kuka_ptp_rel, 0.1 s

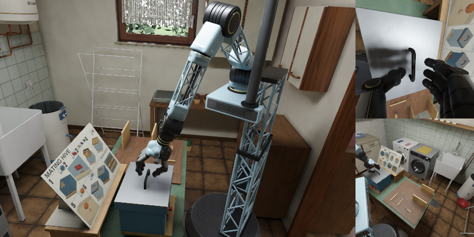R joints -91 50 -11 110 -48 12 102, 234 648 306, 31 17 -93, 82 44 36, 44, tips 0 -34 176, 30 32 178, 0 33 178, -30 33 178. Torso joints 831. Camera -323 1296 1012, 48 -76 -45, -83 -56 6

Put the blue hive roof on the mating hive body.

PTP_REL {A1 -1.40, A2 -1.84, A3 -0.53, A4 1.66, A5 0.75, A6 0.09, A7 1.03}
GRIP(64.2)
SET_thumb({thumb_x 0.0, thumb_y -3.4, thumb_z 0.0})
SET_index({index_x 0.0, index_y 3.2, index_z 0.0})
SET_middle({middle_x 0.0, middle_y 3.2, middle_z 0.0})
SET_ring({ring_x 0.0, ring_y 3.2, ring_z 0.0})
